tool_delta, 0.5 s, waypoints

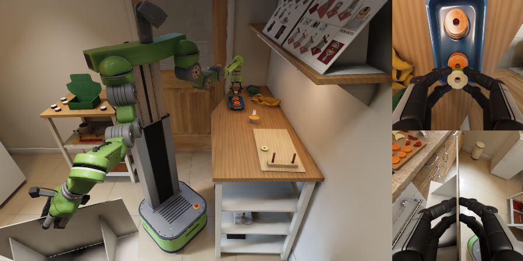R -457 538 372, -69 72 -5, -28 -20 94, 0, tips 19 -6 145, 18 8 146, -18 8 146, -18 -5 146. L 296 712 1639, 0 100 0, -99 0 10, 19, tips 19 17 146, 18 -18 146, -18 -18 146, -18 18 146. Base. Camera 1662, -3 55 83, 100 5 0

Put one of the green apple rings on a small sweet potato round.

R500500499500500500500t500512494i501478488m500476486r500520489 L513500523500500500486t500496498i500505499m500506498r500495498 B500500500
